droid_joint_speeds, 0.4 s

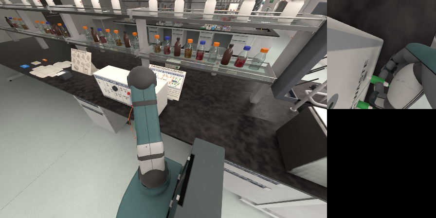R joints 56 32 121 1 149, 365 -452 903, 71 -52 -48, -53 6 -85, 2, tips 18 34 106, 19 56 108, 6 46 62. Torso joints 642. Base. Head -66 46. Camera -27 99 1595, 29 -64 -72, -91 -41 0

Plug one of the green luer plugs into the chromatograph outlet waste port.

[0.01, 0.01, -0.02, 0.02, -0.01, 1.00, 0.000, 0.000, 0.000, 0.000, 0.000, 0.000, 0.000, 0.000, 0.000, 0.000, 0.000, 0.000, 0.000, 0.00, 0.00]
